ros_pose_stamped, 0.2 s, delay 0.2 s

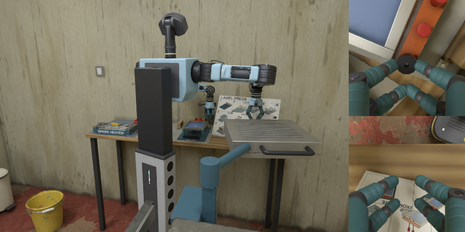R 406 -381 1030, 0 0 -100, -35 94 0, 21, tips 19 -18 131, 19 18 131, -19 18 131, -19 -18 131. L 540 5 945, 0 0 -100, 72 70 0, 18, tips 19 16 129, 19 -18 131, -19 -4 126, -19 5 126. Base. Camera -1067 -851 1426, 78 58 -25, 59 -81 -2
right_pose: {position: {x: 0.4060, y: -0.3810, z: 1.0299}, orientation: {x: -0.178, y: 0.984, z: 0.002, w: 0.000}}
right_gripper: {position: 0.0205}
right_thumb: {thumb_x: 0.0185, thumb_y: -0.0183, thumb_z: 0.1308}
right_index: {index_x: 0.0186, index_y: 0.0184, index_z: 0.1308}
right_middle: {middle_x: -0.0186, middle_y: 0.0183, middle_z: 0.1312}
right_ring: {ring_x: -0.0186, ring_y: -0.0178, ring_z: 0.1307}
left_pose: {position: {x: 0.5398, y: 0.0053, z: 0.9455}, orientation: {x: -0.390, y: -0.921, z: 0.001, w: 0.001}}
left_gripper: {position: 0.0179}
left_thumb: {thumb_x: 0.0188, thumb_y: 0.0165, thumb_z: 0.1293}
left_index: {index_x: 0.0186, index_y: -0.0176, index_z: 0.1308}
left_middle: {middle_x: -0.0186, middle_y: -0.0041, middle_z: 0.1261}
left_ring: {ring_x: -0.0186, ring_y: 0.0050, ring_z: 0.1262}
base: {forward: 0.0000, left: 0.0000, turn_left: 0.000}

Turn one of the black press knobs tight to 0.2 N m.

right_pose: {position: {x: 0.4059, y: -0.3805, z: 1.0301}, orientation: {x: -0.178, y: 0.984, z: 0.002, w: 0.000}}
right_gripper: {position: 0.0201}
right_thumb: {thumb_x: 0.0182, thumb_y: -0.0178, thumb_z: 0.1309}
right_index: {index_x: 0.0186, index_y: 0.0185, index_z: 0.1307}
right_ring: {ring_x: -0.0186, ring_y: -0.0172, ring_z: 0.1309}
left_pose: {position: {x: 0.5215, y: 0.0014, z: 0.9462}, orientation: {x: -0.794, y: -0.608, z: 0.000, w: 0.001}}
left_gripper: {position: 0.0029}
left_thumb: {thumb_x: 0.0189, thumb_y: -0.0165, thumb_z: 0.1093}
left_index: {index_x: 0.0186, index_y: 0.0324, index_z: 0.0888}
left_middle: {middle_x: -0.0186, middle_y: 0.0310, middle_z: 0.0936}
left_ring: {ring_x: -0.0186, ring_y: -0.0301, ring_z: 0.0942}
base: {forward: -0.0001, left: 0.0002, turn_left: 0.000}
